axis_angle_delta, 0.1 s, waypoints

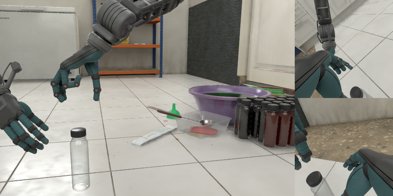R 236 -193 168, 14 67 -73, 96 -26 -5, 88, tips 15 -5 124, 21 98 126, 4 98 126, -12 99 122. L 250 -98 258, 0 1 -100, 54 84 0, 72, tips 15 -3 124, 24 -90 126, 6 -91 125, -10 -40 66. Base. Camera 890 -313 380, -81 55 -19, 56 83 0

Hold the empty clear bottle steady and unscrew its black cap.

right position: 0.0 0.1 -0.7; rotation: 0.84 -0.11 -0.53 0.8; gripper: 8.8; thumb: 0.0 0.0 0.0; index: 0.0 0.0 0.0; middle: 0.0 0.1 0.0; ring: 0.0 0.0 0.0
left position: -0.1 -1.1 -0.2; rotation: 0.00 0.00 -1.00 2.7; gripper: 7.3; thumb: 0.0 0.0 0.0; index: 0.0 0.0 0.0; middle: 0.0 0.0 0.0; ring: 0.0 0.0 0.0
base: 0.0 0.0 -0.1
